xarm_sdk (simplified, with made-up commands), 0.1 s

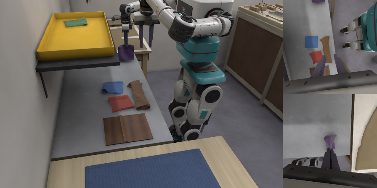R 407 -381 130, 0 -3 -100, -20 -98 3, 3. L 380 93 314, -1 -7 -100, -100 2 0, 36. Base. Camera 657 1172 756, -19 -80 -56, -97 22 1
right.set_servo_cartesian([407.5, -380.8, 130.4, 178.2, -0.1, -11.7])
right.set_gripper_position(17)
left.set_servo_cartesian([379.9, 93.4, 313.6, 179.8, -3.9, -91.2])
left.set_gripper_position(241)
base.move(0.0, 0.0, 0.0)

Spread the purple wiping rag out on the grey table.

right.set_servo_cartesian([408.4, -376.8, 146.9, 179.7, -0.3, -15.3])
right.set_gripper_position(0)
left.set_servo_cartesian([380.0, 93.5, 313.8, 179.8, -3.9, -91.2])
